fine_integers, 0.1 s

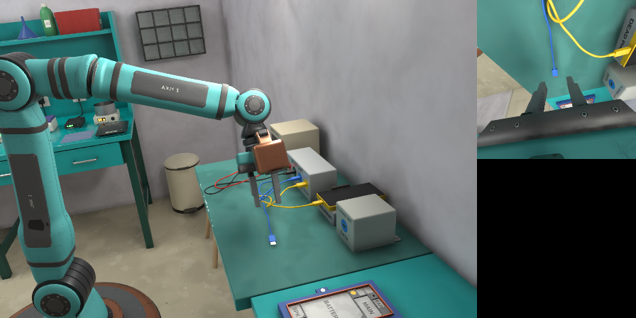R 630 -205 84, -2 -43 -90, 100 -6 1, 39. Camera 430 -987 529, 17 91 -38, 97 -22 -10
63039,-20509,8358,20336,19143,-4592,3921

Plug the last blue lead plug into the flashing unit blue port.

62528,-21469,7317,21506,18063,-4871,3921
